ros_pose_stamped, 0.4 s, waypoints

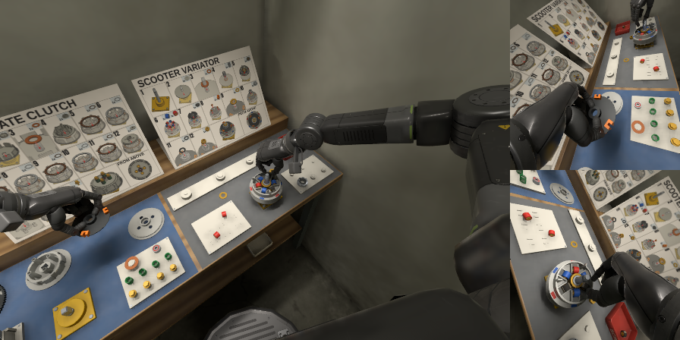R 503 -183 105, 8 -6 -99, 55 83 0, 7, tips 15 31 124, 16 62 125, 6 43 75, -10 40 66, -22 39 60. L 423 300 157, -13 -18 -98, -82 57 0, 11, tips 17 -29 107, 17 -65 108, 6 -46 62, -10 -43 56, -22 -42 51. Base. Head -15 50. Camera 67 -19 665, 62 -17 -77, -26 -97 0
right_pose: {position: {x: 0.5033, y: -0.1830, z: 0.1050}, orientation: {x: 0.287, y: 0.957, z: -0.017, w: 0.049}}
right_gripper: {position: 0.0067}
right_thumb: {thumb_x: 0.0151, thumb_y: 0.0310, thumb_z: 0.1243}
right_index: {index_x: 0.0156, index_y: 0.0619, index_z: 0.1249}
right_middle: {middle_x: 0.0064, middle_y: 0.0434, middle_z: 0.0745}
right_ring: {ring_x: -0.0098, ring_y: 0.0401, ring_z: 0.0664}
right_little: {little_x: -0.0215, little_y: 0.0390, little_z: 0.0598}
left_pose: {position: {x: 0.4226, y: 0.2999, z: 0.1570}, orientation: {x: 0.458, y: -0.882, z: 0.050, w: 0.100}}
left_gripper: {position: 0.0114}
left_thumb: {thumb_x: 0.0173, thumb_y: -0.0287, thumb_z: 0.1065}
left_index: {index_x: 0.0174, index_y: -0.0646, index_z: 0.1084}
left_middle: {middle_x: 0.0062, middle_y: -0.0455, middle_z: 0.0625}
left_ring: {ring_x: -0.0102, ring_y: -0.0427, ring_z: 0.0562}
left_little: {little_x: -0.0218, little_y: -0.0415, little_z: 0.0508}
base: {forward: 0.0000, left: 0.0000, turn_left: 0.000}
head: {pan: -0.262, tilt: 0.872}

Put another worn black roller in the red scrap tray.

right_pose: {position: {x: 0.5039, y: -0.1826, z: 0.0759}, orientation: {x: 0.282, y: 0.958, z: -0.017, w: 0.049}}
right_gripper: {position: 0.0064}
right_thumb: {thumb_x: 0.0147, thumb_y: 0.0303, thumb_z: 0.1241}
right_index: {index_x: 0.0154, index_y: 0.0623, index_z: 0.1249}
right_middle: {middle_x: 0.0064, middle_y: 0.0432, middle_z: 0.0747}
right_ring: {ring_x: -0.0100, ring_y: 0.0399, ring_z: 0.0657}
right_little: {little_x: -0.0214, little_y: 0.0389, little_z: 0.0600}
left_pose: {position: {x: 0.4226, y: 0.2999, z: 0.1573}, orientation: {x: 0.458, y: -0.882, z: 0.051, w: 0.100}}
left_gripper: {position: 0.0000}
left_thumb: {thumb_x: 0.0173, thumb_y: -0.0375, thumb_z: 0.1016}
left_index: {index_x: 0.0195, index_y: -0.0535, index_z: 0.1027}
left_middle: {middle_x: 0.0062, middle_y: -0.0455, middle_z: 0.0624}
left_ring: {ring_x: -0.0106, ring_y: -0.0422, ring_z: 0.0560}
left_little: {little_x: -0.0212, little_y: -0.0407, little_z: 0.0515}
base: {forward: -0.0001, left: 0.0000, turn_left: 0.000}
head: {pan: -0.262, tilt: 0.871}
